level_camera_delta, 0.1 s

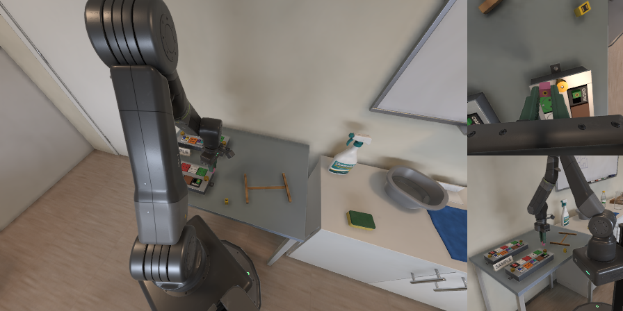R -97 638 465, -8 100 -4, -45 -8 -89, 16. Base. Head -43 50. Camera 737, 0 76 64, 100 0 0

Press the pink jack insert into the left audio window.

R457501482500492502491 B500500500
